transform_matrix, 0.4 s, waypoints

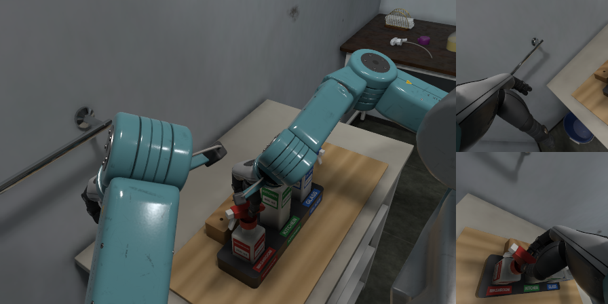R 477 56 197, 1 0 -100, 91 -42 1, 18, tips 15 29 124, 22 62 126, 5 63 125. L 476 317 359, 0 0 -100, -100 0 0, 96, tips 15 12 123, 21 -106 124, 4 -106 125. Base. Camera 135 484 764, 53 -58 -62, -76 -65 -4
right matrix: 0.421 0.907 0.009 0.477 0.907 -0.421 0.003 0.056 0.007 0.007 -1.000 0.197; gripper: 0.018; thumb: 0.015 0.029 0.124; index: 0.022 0.062 0.126; middle: 0.005 0.063 0.125
left matrix: 0.000 -1.000 0.000 0.476 -1.000 0.000 0.000 0.317 0.000 0.000 -1.000 0.359; gripper: 0.096; thumb: 0.015 0.012 0.123; index: 0.021 -0.106 0.124; middle: 0.004 -0.106 0.125
base: 0.000 0.000 0.000

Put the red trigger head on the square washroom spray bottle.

right matrix: 0.529 0.849 0.010 0.476 0.849 -0.529 -0.003 0.056 0.003 0.010 -1.000 0.195; gripper: 0.015; thumb: 0.015 0.031 0.124; index: 0.022 0.061 0.126; middle: 0.005 0.062 0.126
left matrix: 0.000 -1.000 0.001 0.476 -1.000 0.000 -0.001 0.317 0.001 -0.001 -1.000 0.359
base: -0.001 0.000 0.000
